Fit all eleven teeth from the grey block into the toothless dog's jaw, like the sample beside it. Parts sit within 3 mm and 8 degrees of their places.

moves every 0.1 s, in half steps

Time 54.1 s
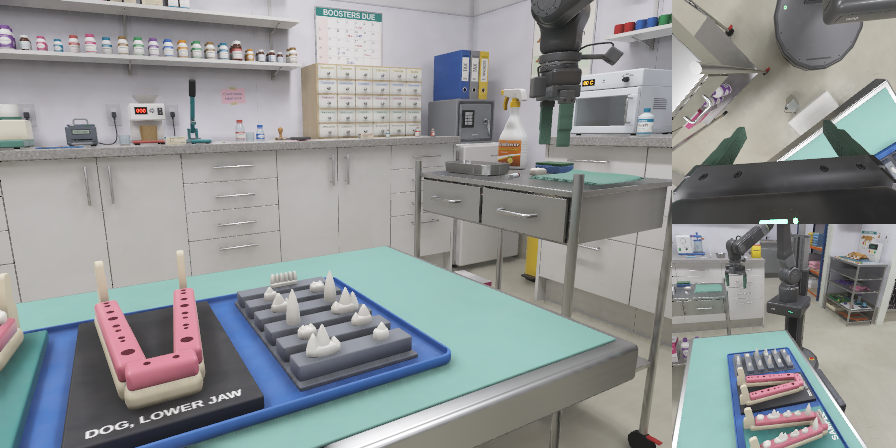C512 R602508465500600500482500402110e644390408

R500500498
B502503500
B506509500
R500498498 B511518500
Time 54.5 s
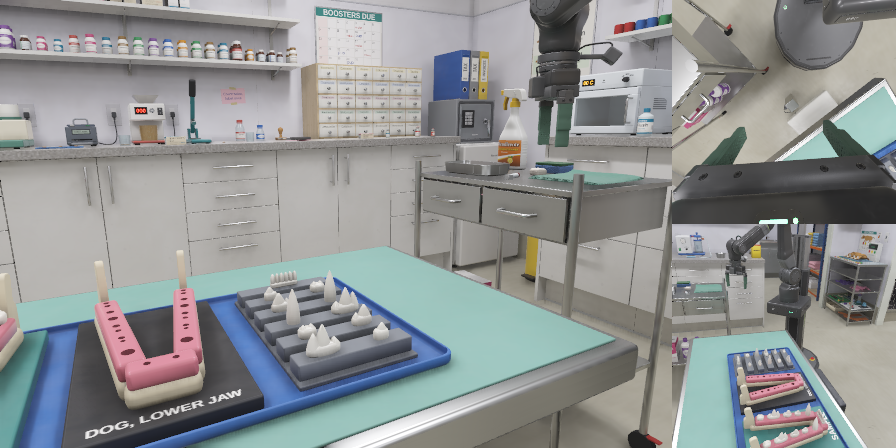C512 R600509463500600500482500402110e643390407

B516528500
B522537500
B526544500
B530549500
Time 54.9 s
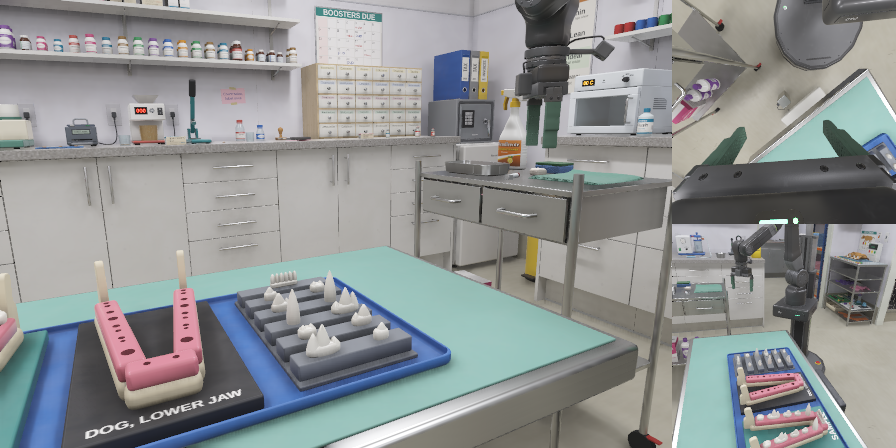C512 R588508448500600500482500402110e632390393

B532553500
B533555500
R500500498 B534557500
B534557500
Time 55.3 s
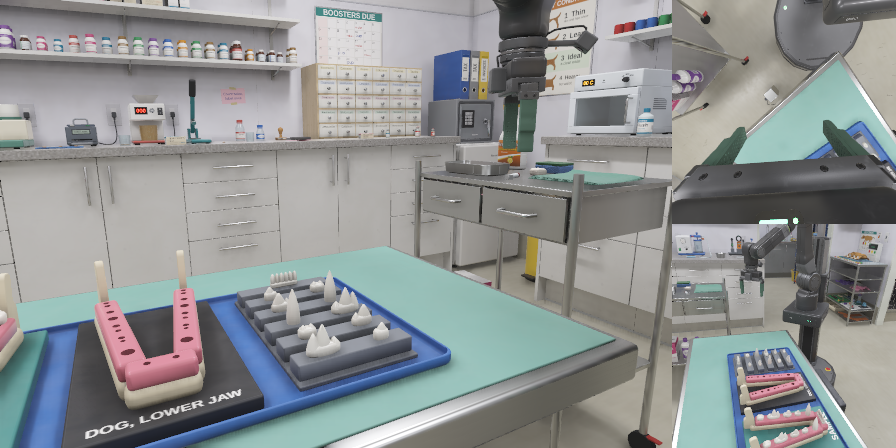C512 R569508427500600500482500402110e613390372

B533555500
B531551500
B528546500
B524539500
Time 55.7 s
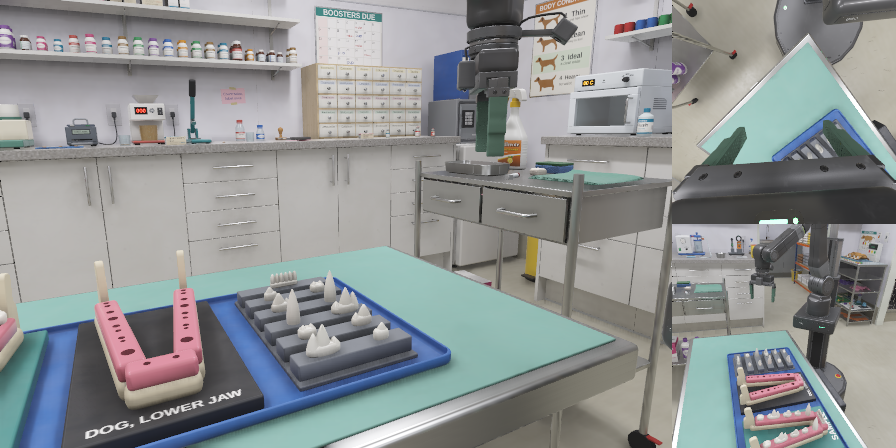C512 R552509407500600500482500402110e596390352

B519532500
B514524500
B509515500
B504506500
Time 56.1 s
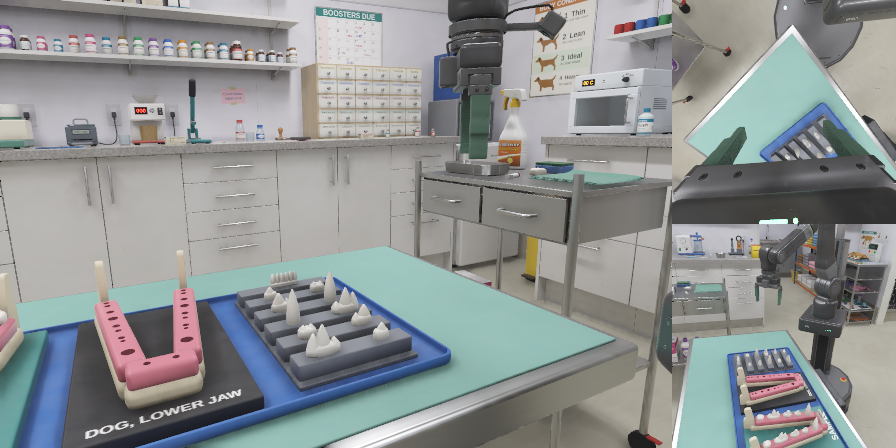C512 R545508399500600500482500402110e587390343

hold
hold
hold
hold
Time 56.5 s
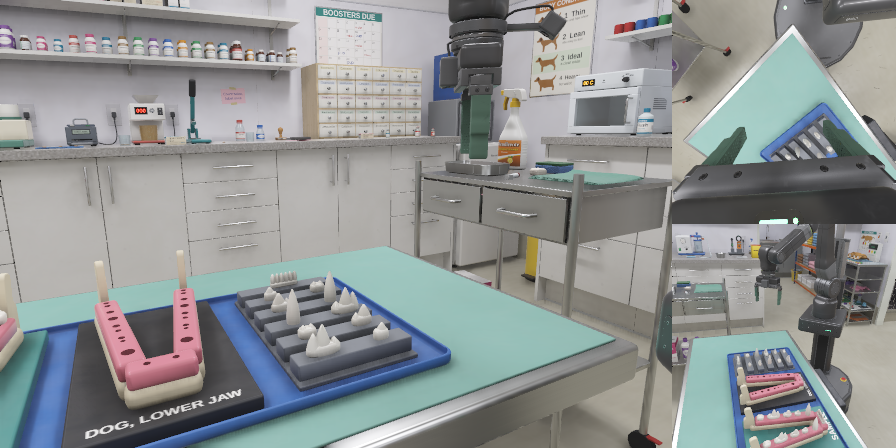C512 R545509400500600500482500402110e587390343

R482498502500500500460
R462498508500498500460
R432500516500494500460
R408500519500488500500
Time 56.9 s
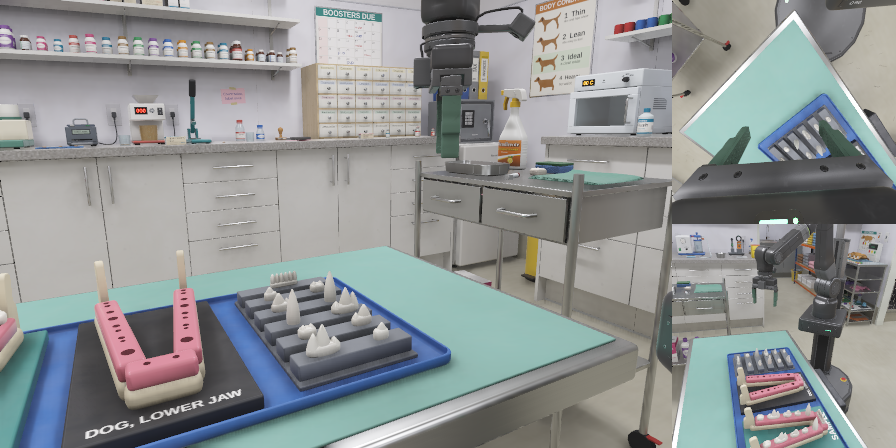C512 R534508402500600500485500401087e582392345

R388502523500480500460
R378506527500472502460
R376514527500466502460
R376524527500462500466
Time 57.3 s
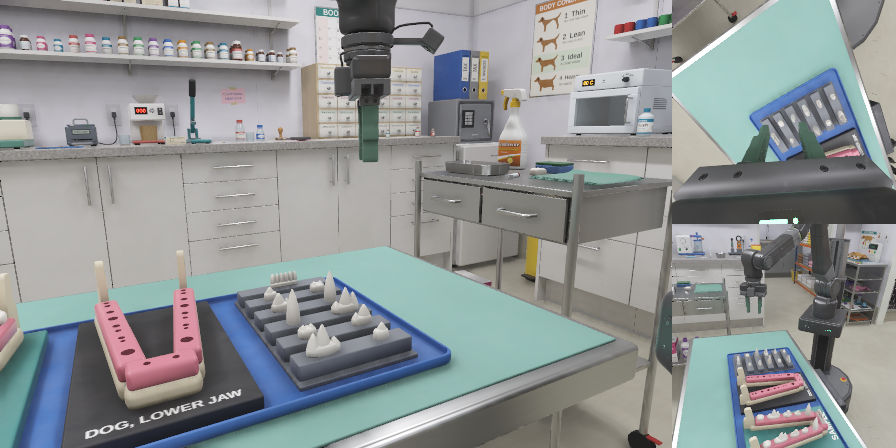C512 R508511408501600499508499400030e565399353

R380538527502460500500
R388554525500458502500
R404572521500460502500
R422588517500466502500
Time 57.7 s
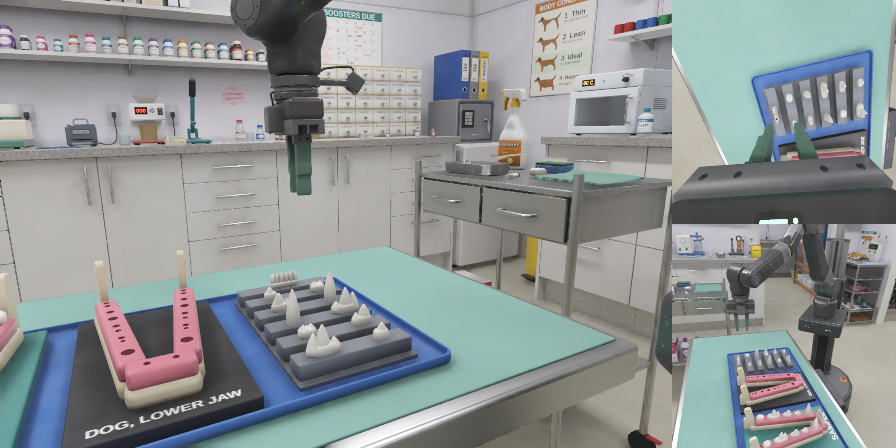C512 R484524414501600499537499407029e545414361

R446598512502476502500
R468596508502486502500
R486572502500492502500
R496544500
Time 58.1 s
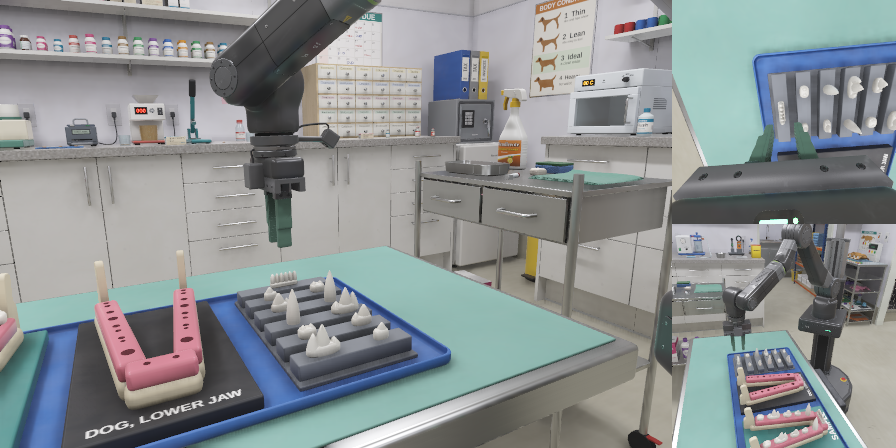C512 R478542415501600499546499411029e533427366

R502522498
R502510498
R502504498
hold
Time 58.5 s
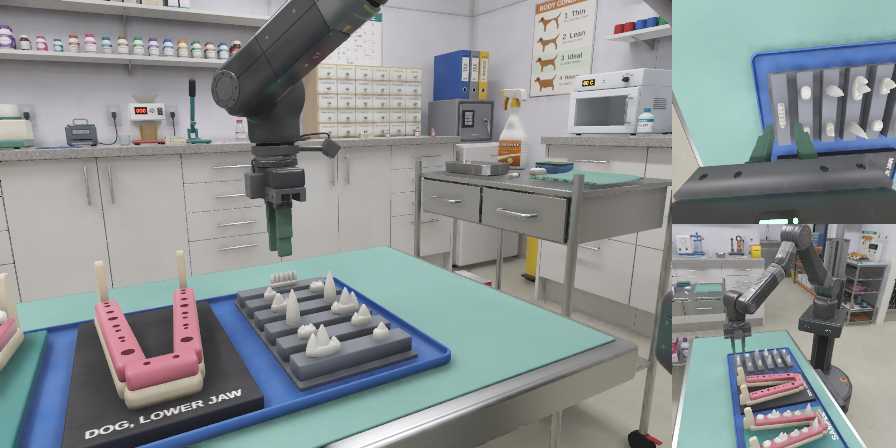C512 R478545415500600500546500411029e532428367

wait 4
R502498498
R504496498
hold
R502498498
hold
R500500500
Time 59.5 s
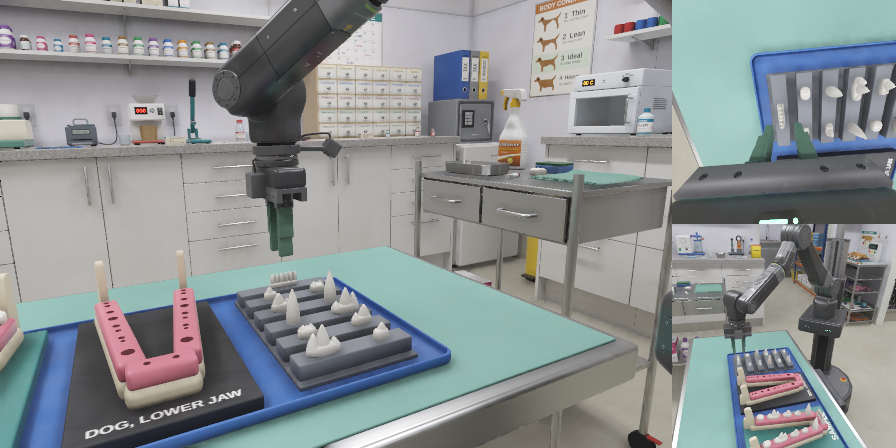C512 R478545415500600500546500411029e532428367

R502512504
R504526506
R504540504
R502546502
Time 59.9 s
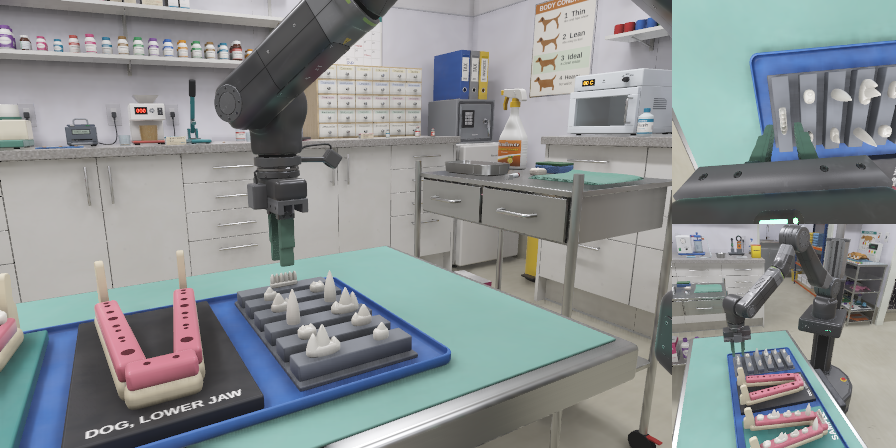C512 R478550416500600500546499411029e530431369

R502544500
R502534498
R502518498
hold
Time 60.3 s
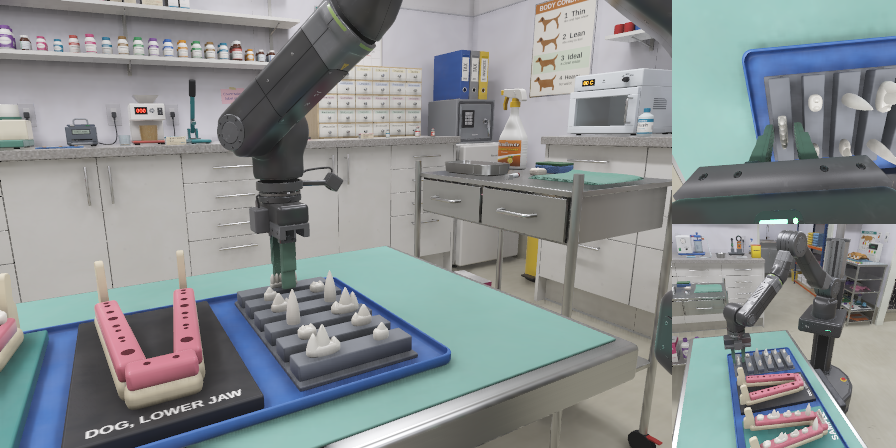C512 R478558416500600500546499411029e527436370

hold
R502496498500502500472
hold
hold
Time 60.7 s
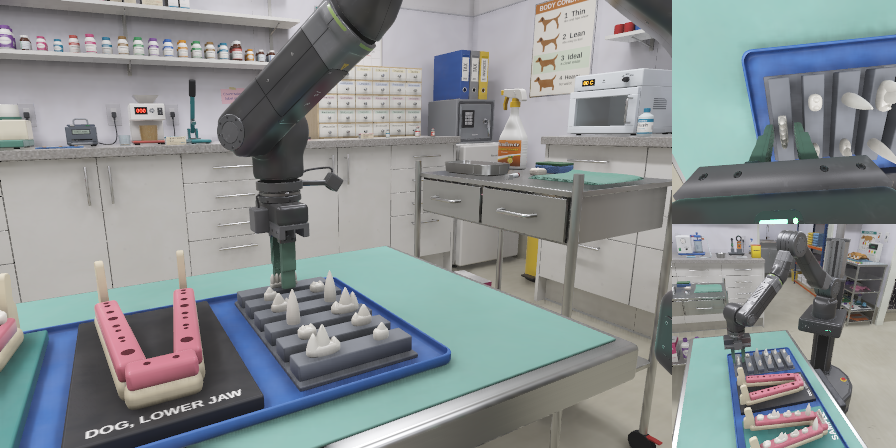C512 R478558416500600500545499411029e528436370

hold
hold
hold
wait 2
R500480498
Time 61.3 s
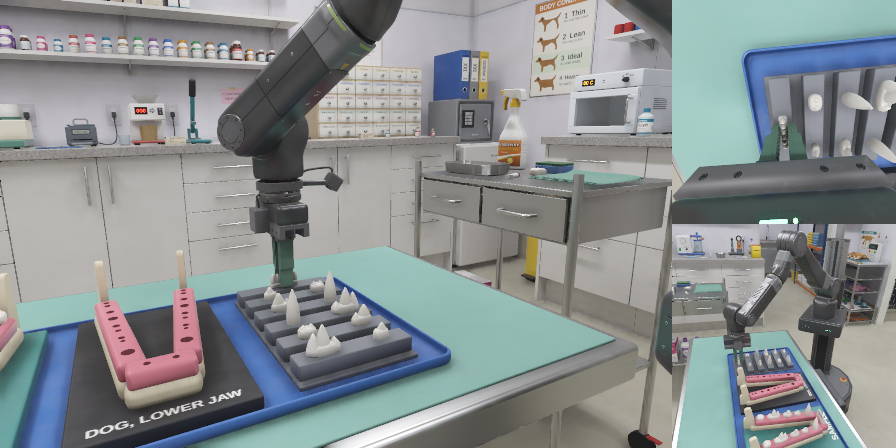C512 R478558416501600499545499411011e528436370

R500460498
R500452492
R496458480
R486464452
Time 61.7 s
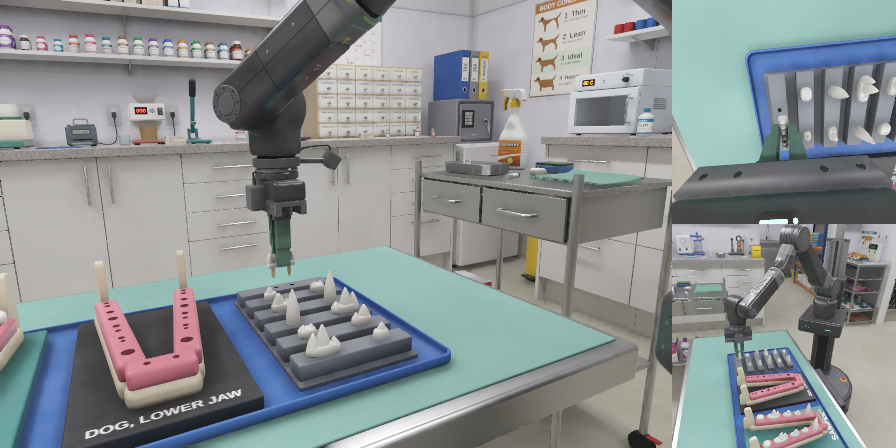C512 R477549413500600500545500411011e530430367

R479472422
R469476396
R465482378
R463486370
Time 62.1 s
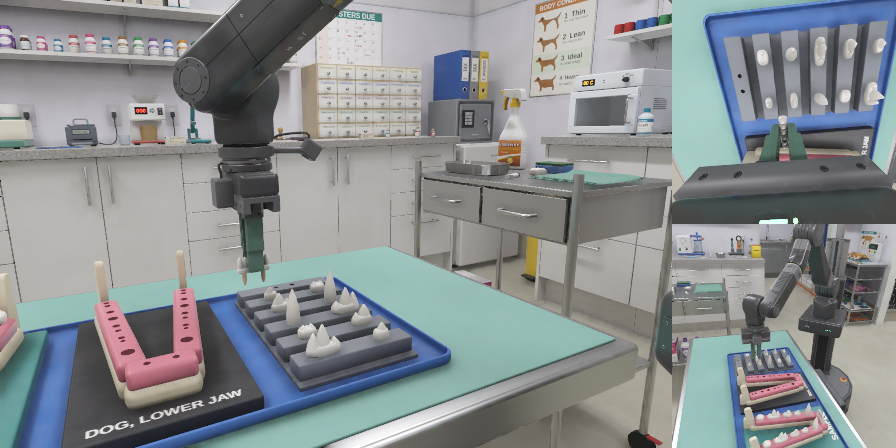C512 R470544390501600500545500411011e529425354

R461490370
R461494370
R463498372
R465500380
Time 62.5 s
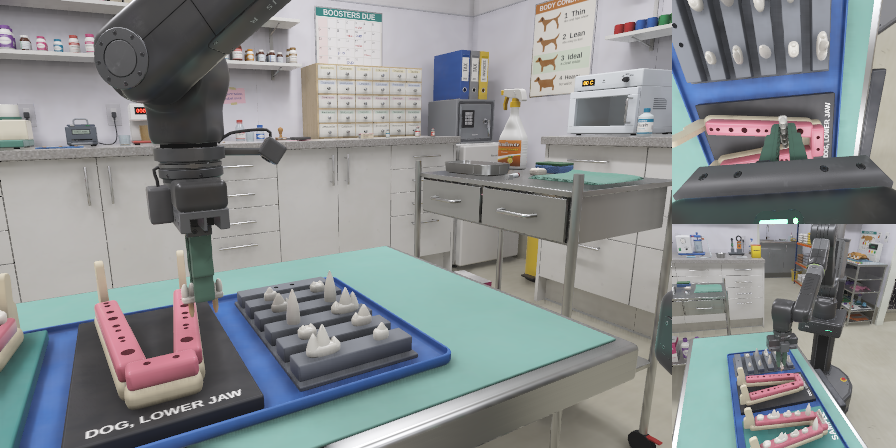C512 R462543362501600500545500411011e527423338

R469500392
R479502424
R488504454
R494502478
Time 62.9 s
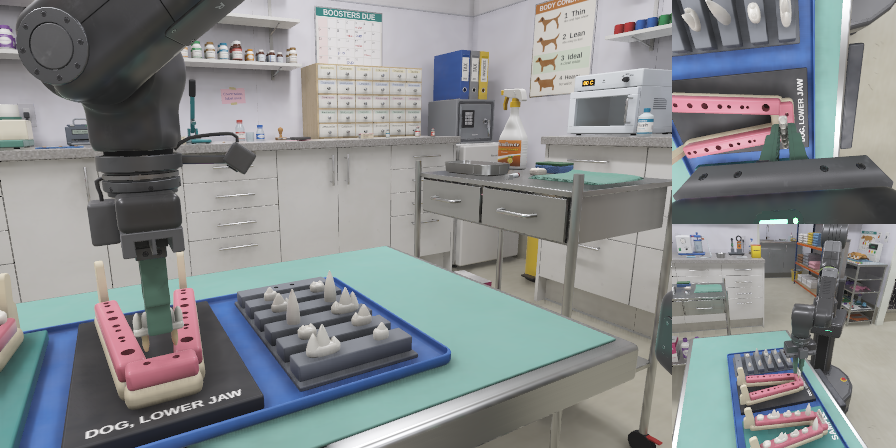C512 R457544347501600500545500411011e525424329

R498500488
hold
R500498498
hold
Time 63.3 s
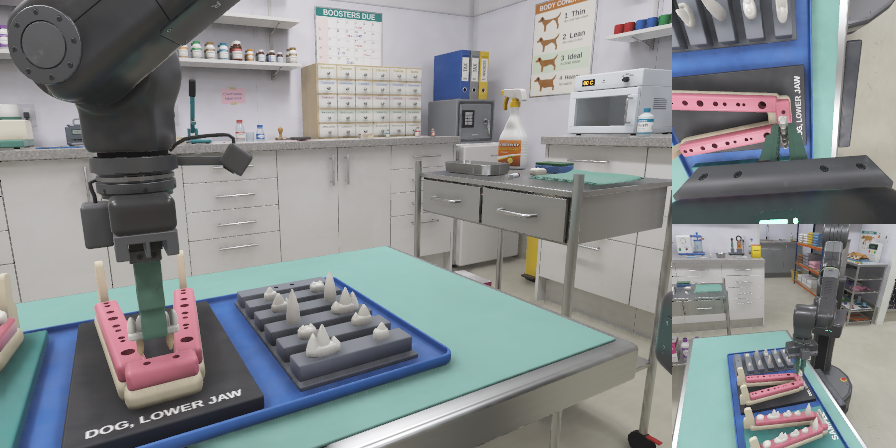C512 R457544346500600500545499411011e524425328

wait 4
R502500502
hold
hold
hold
R504500500
R506504502
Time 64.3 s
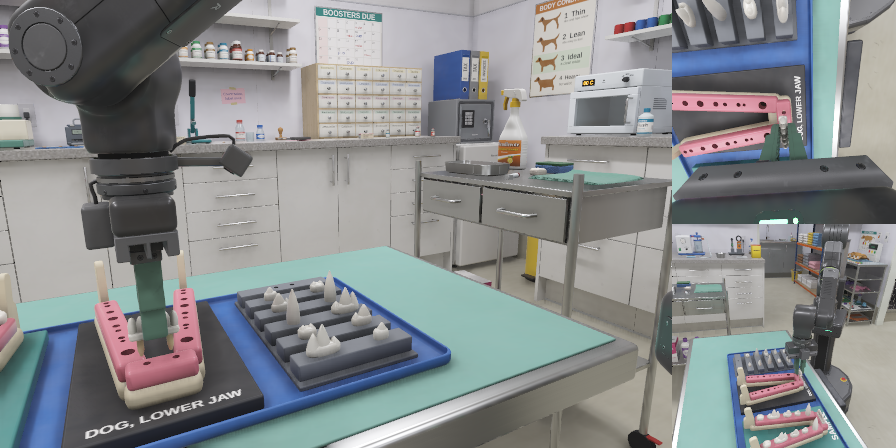C512 R457545346500600500545499411011e524425328

R508506502
R506506500
R504506500
R502508500
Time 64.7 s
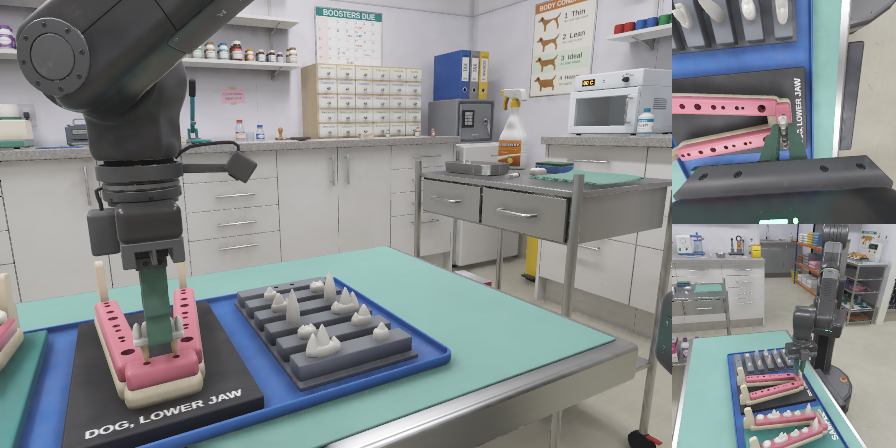C512 R458546346500600500545499411011e524425328

R502510500
R502510500
R502510500
R502510500
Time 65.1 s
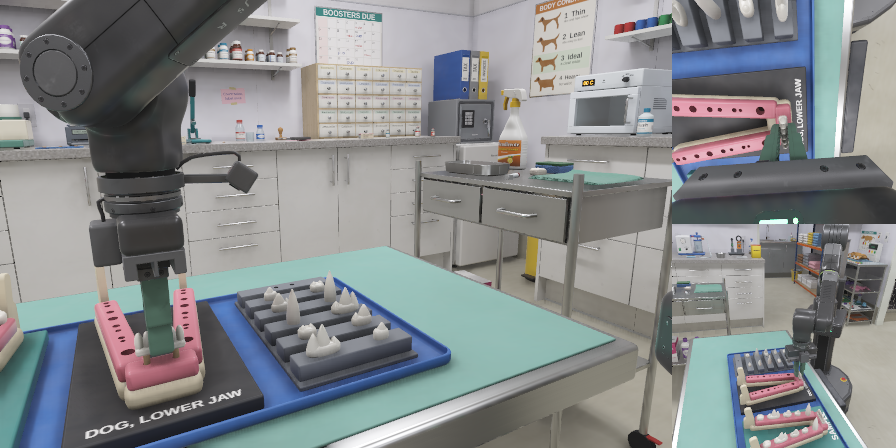C512 R458549346500600500545499411011e523426328

R502510500
R502508500
R502504500500500502517
R502502500
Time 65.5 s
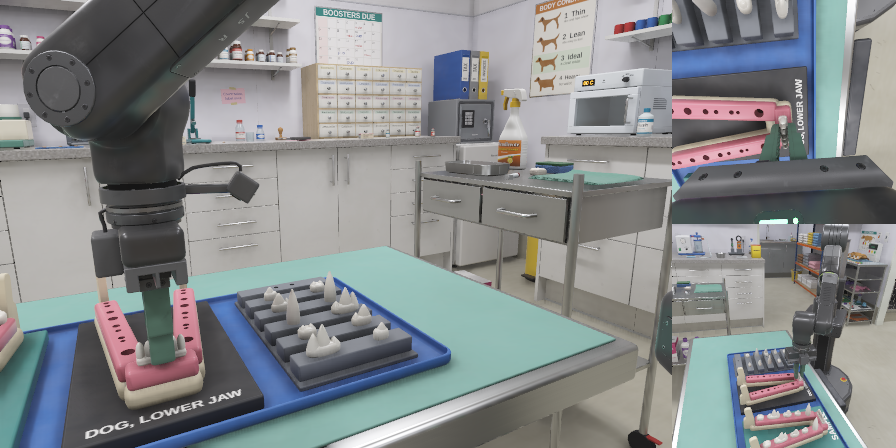C512 R458551346500600500545500411011e522427328

hold
hold
hold
hold
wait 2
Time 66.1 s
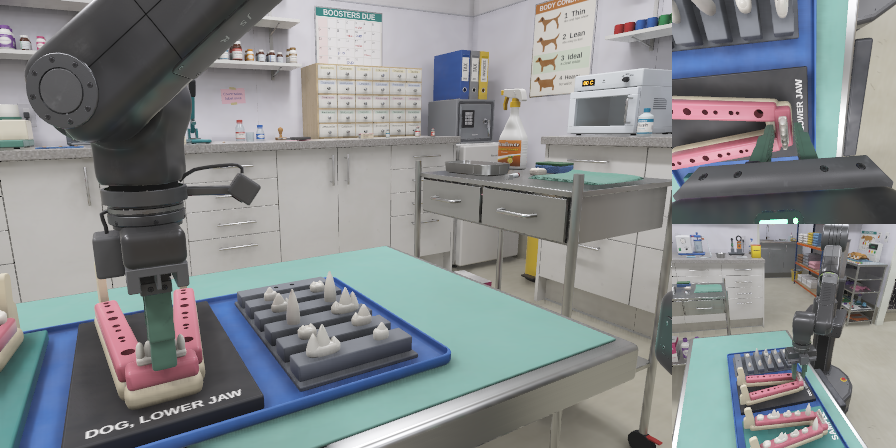C512 R458551346500600500545500411028e522427328

R502478502
R508458506
R524448518
R542450532
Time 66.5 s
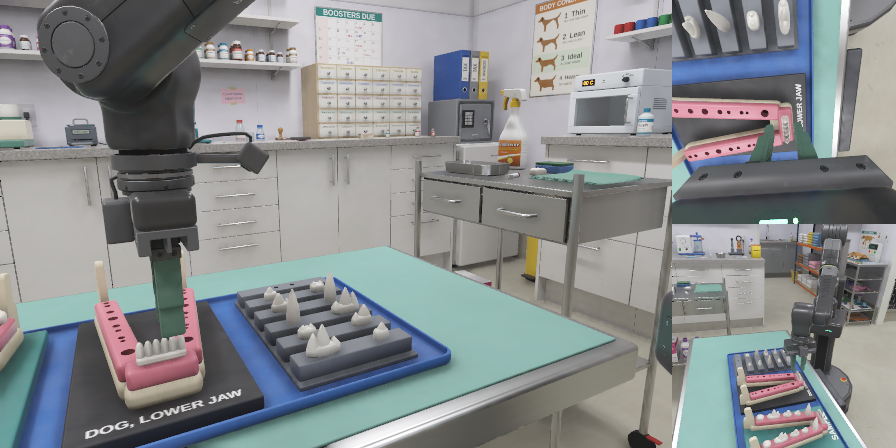C512 R461543349500600500545500411028e526423329

R564456550
R582468563
R592486571
R592504571
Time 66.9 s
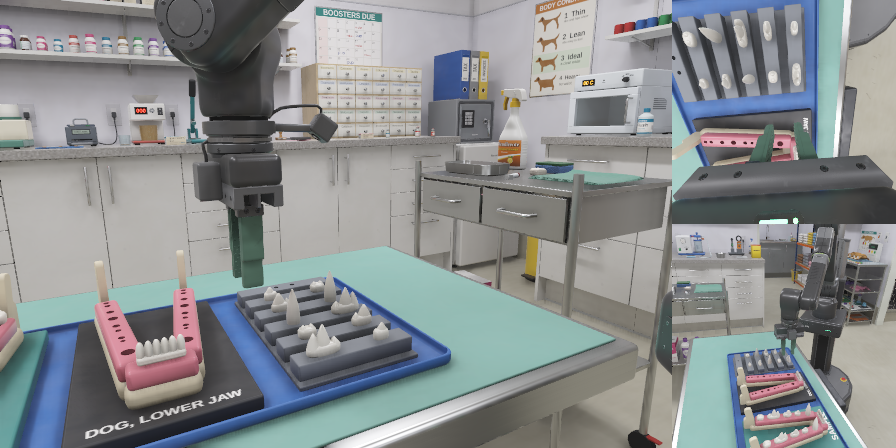C512 R479538363499600499545500411028e537413336

R580522561
R562532548502500498500
R538532528
R518526512
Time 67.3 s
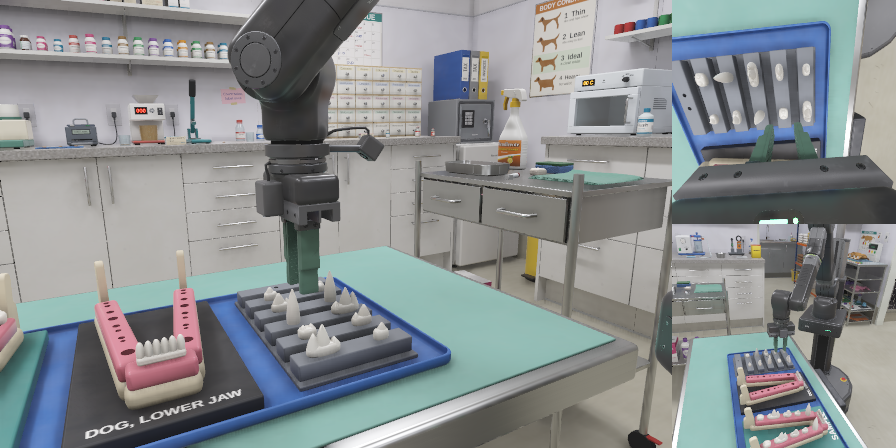C512 R490544372500600500545500411028e539412342

R508518504
R504510502
R502504500
hold
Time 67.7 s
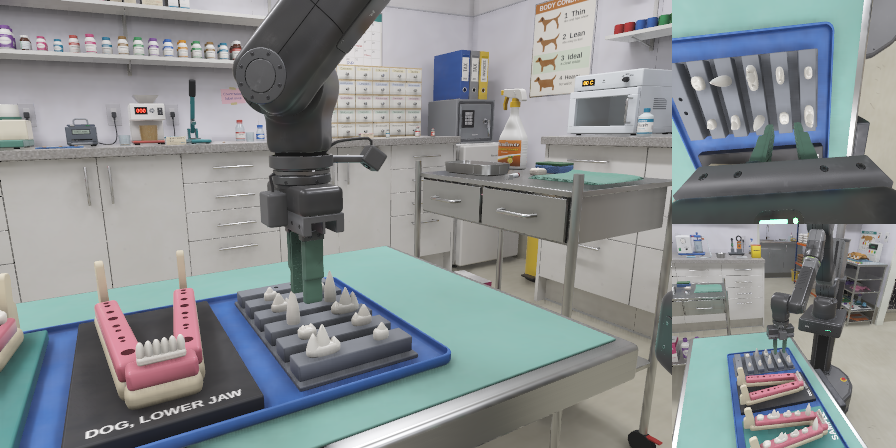C512 R490546372500600500545500411028e538413343

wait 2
R502516498
R502534498
R500544498
R500542500
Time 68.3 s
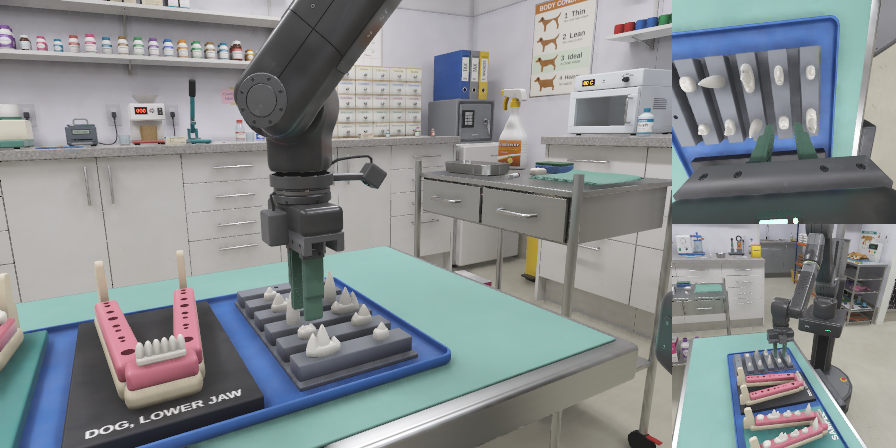C512 R490553372500600500545500411028e534417344

R502534500
R502522500
R502510500
hold
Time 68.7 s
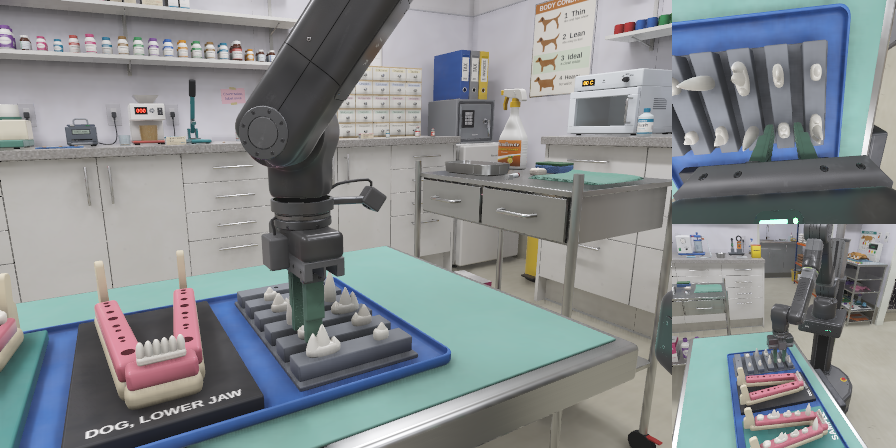C512 R490558372500600500545500411028e531420345

hold
R502500498500500500472
hold
hold
R500498500
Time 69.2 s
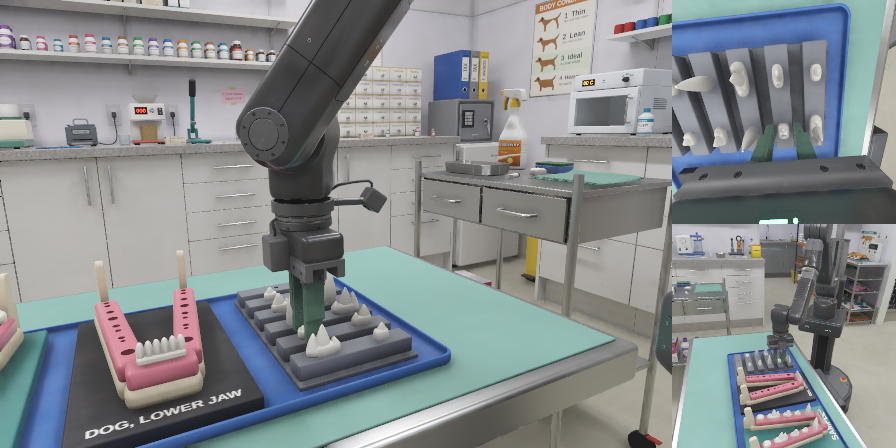C512 R490558372500600500545500411016e531421345

hold
hold
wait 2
R502480500
R500458500500498500500
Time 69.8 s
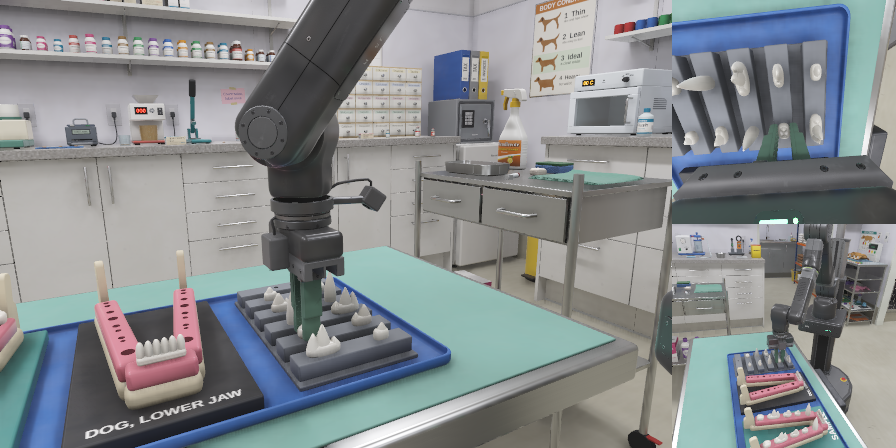C512 R490557372500600500545500411016e531420345

R496438500500494500500
R484426502500486500500
R458424506500468500500
R430434510500446500500
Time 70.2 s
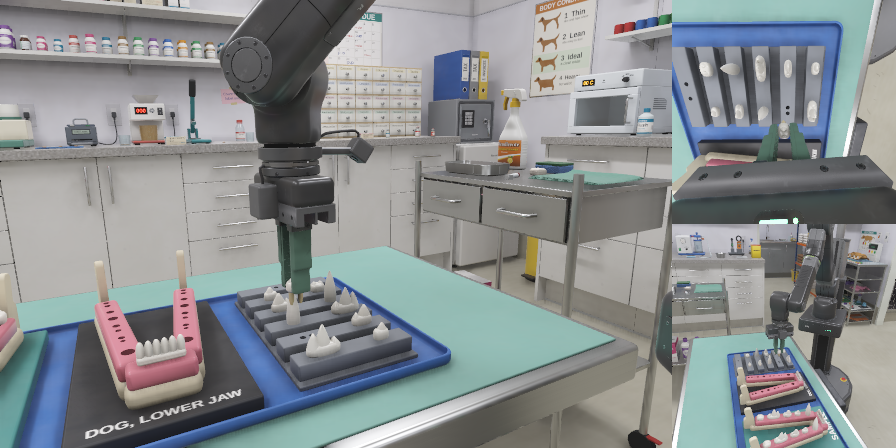C512 R486542373500600500556500417016e538413343

R402448515500424500500
R384460517500410500500
R374476519500404500500
R372490519500402502500
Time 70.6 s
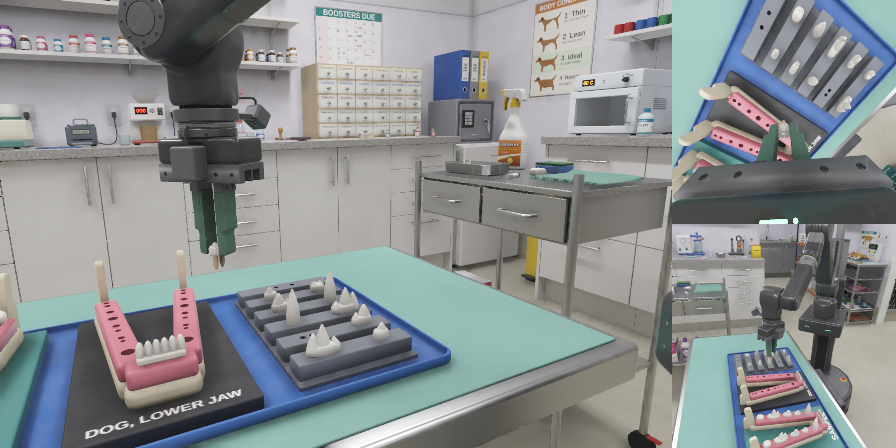C512 R465534376501600500591499459016e529421344

R374506519500400502500
R376518519500404502500
R390534517500416502500
R412544513500432502500
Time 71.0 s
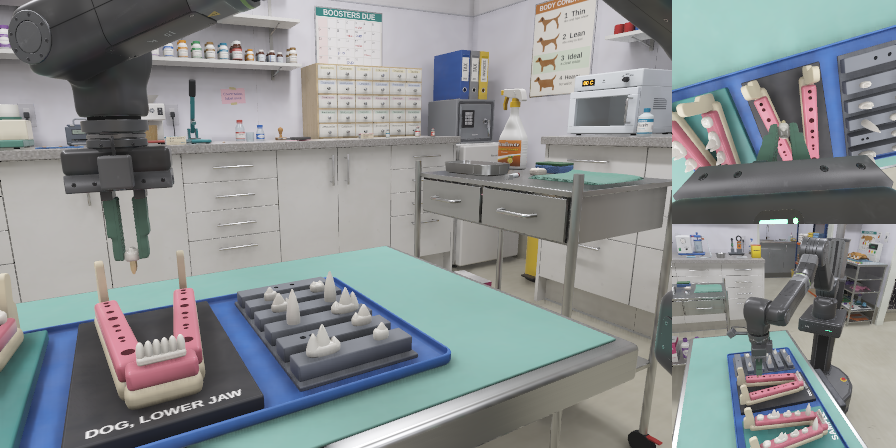C512 R435537380501600500593499536016e513444346

R448540508500456502500
R476532504500480502500
R492520500500492502500
R498512500
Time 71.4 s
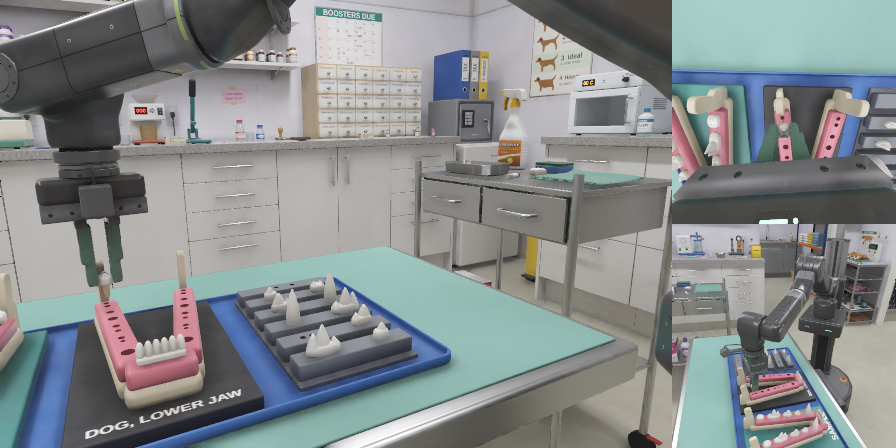C512 R427545382501600500583500555016e508456347

R500506500
hold
hold
hold
R502500498
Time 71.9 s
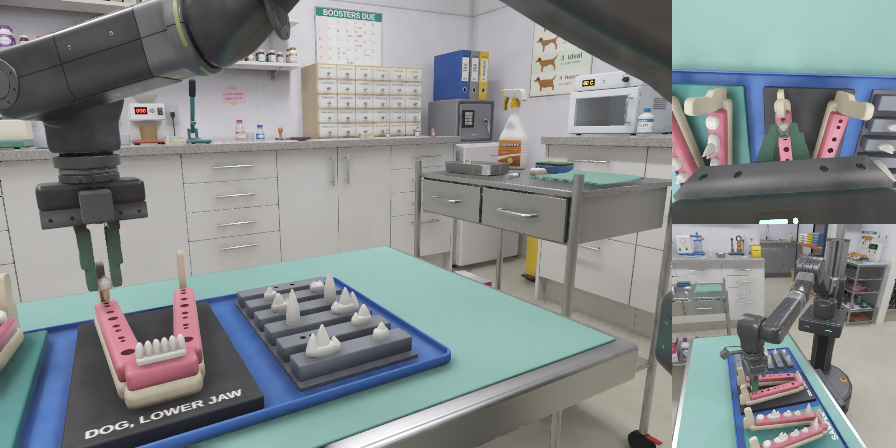C512 R427546382500600500583500555016e508456347

R502504498
R500508500
R500508500
R502510500
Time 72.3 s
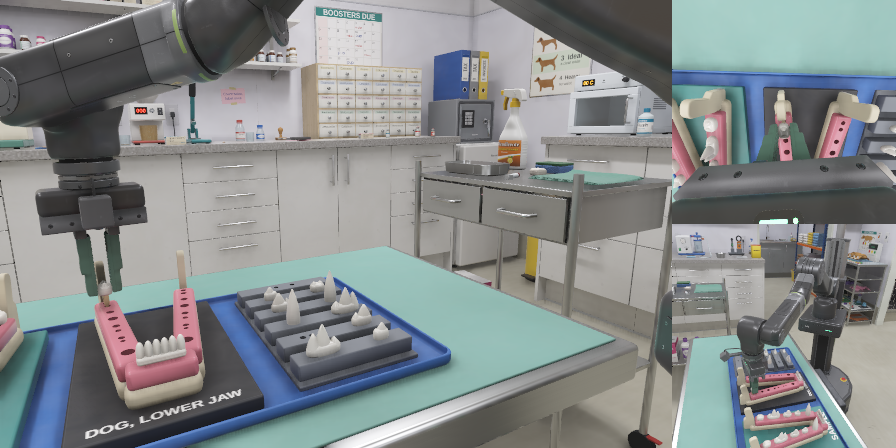C512 R427548382500600500583500555016e507458347

R502510498
R502510498
R502510500
R502510500
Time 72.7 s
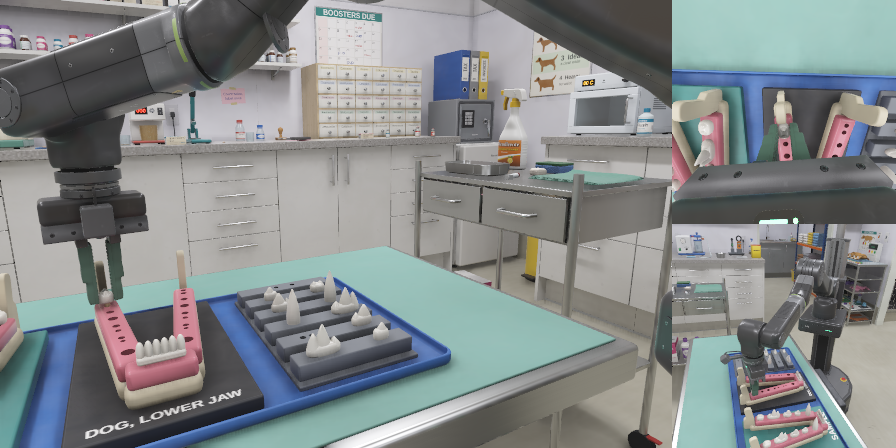C512 R427550382500600500583500555016e507459348

R502506500
R502502498500500500512
hold
hold
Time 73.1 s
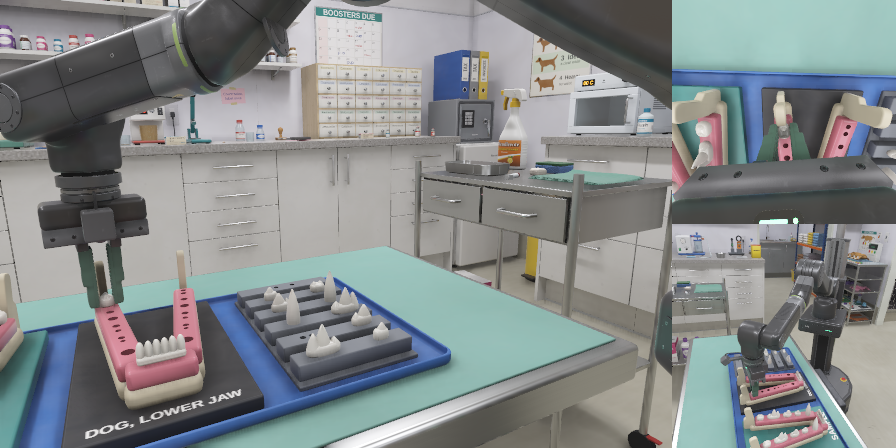C512 R427551382500600500583500555016e507459348

R502498500
hold
hold
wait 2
R502480500
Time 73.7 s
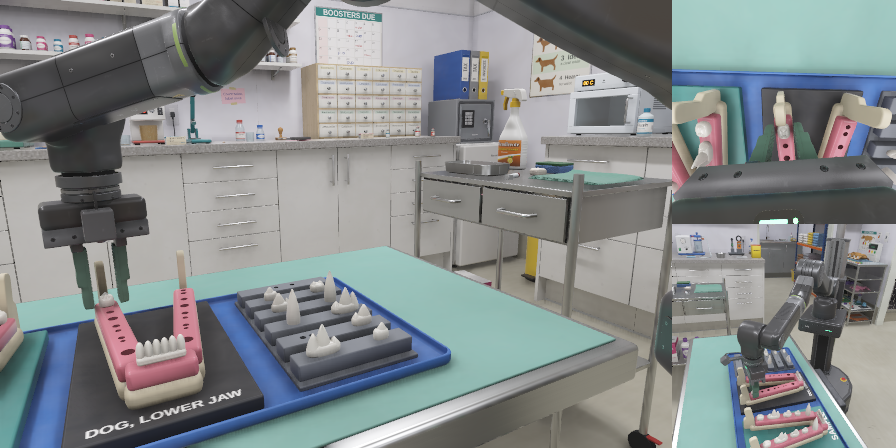C512 R427551382501600500583500555028e507459348

R508462498500504502500
R530464490500520502500
R558476482500540500500
R590484473500562500500
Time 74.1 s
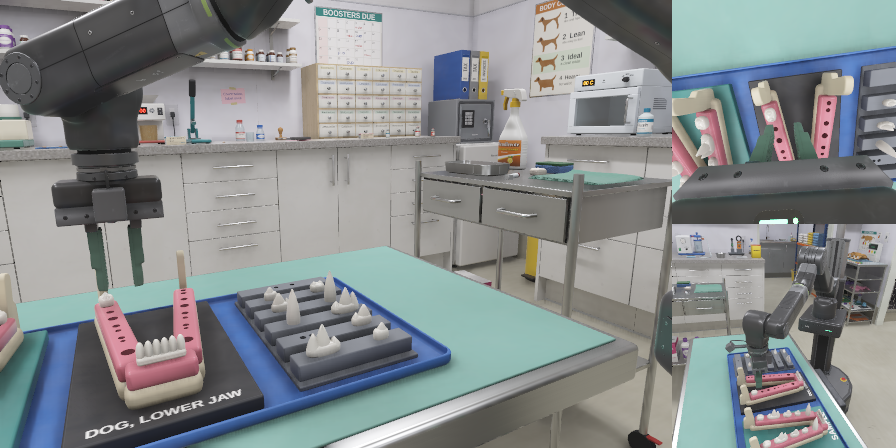C512 R435545379500600500593500536028e511448346

R618488465500582500500
R632492461500592498500
R636496461500596498500
R638500461500596498500
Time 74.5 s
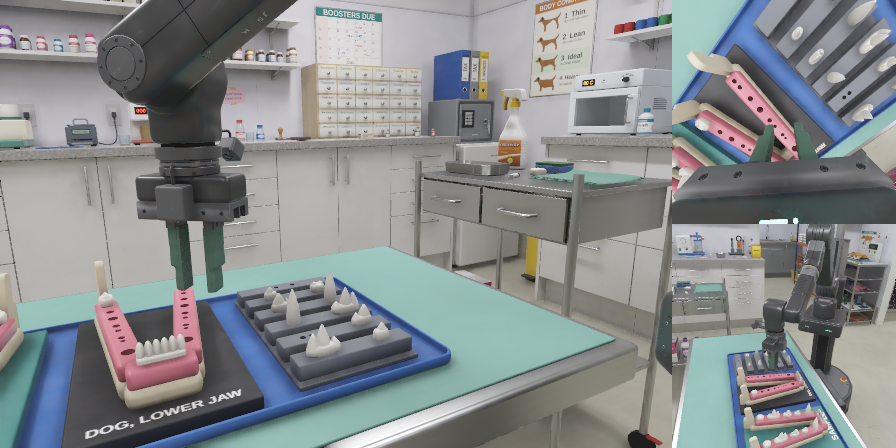C512 R464543371500600500595501468028e525425342

R638502461500596500500
R630504463500592500500
R618508467498582498500
R584510475498558498500
